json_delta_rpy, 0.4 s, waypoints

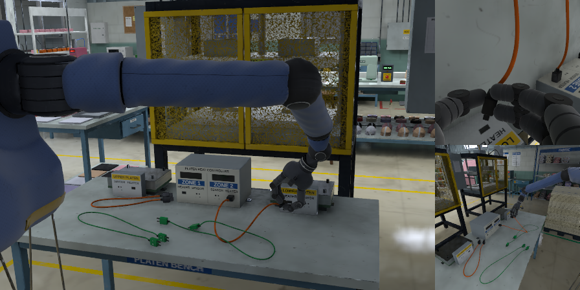R 787 -619 80, 22 57 -79, 15 78 61, 8, tips 0 -40 170, 15 -12 158, -15 -7 161. Base. Camera -832 -931 700, 92 31 -24, 31 -95 -3

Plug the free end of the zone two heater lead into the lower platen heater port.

{"arm": {"position": {"x": -6.6, "y": -13.6, "z": 7.7}, "rotation": {"roll": 23.8, "pitch": -7.6, "yaw": 7.3}, "grip": 0.00, "thumb": {"thumb_x": 0.0, "thumb_y": 9.8, "thumb_z": -2.3}, "index": {"index_x": 0.0, "index_y": 0.4, "index_z": -0.2}, "middle": {"middle_x": 0.0, "middle_y": -13.0, "middle_z": -10.3}}, "base": {"forward": 0.0, "left": -0.1, "turn_left": 0.0}}
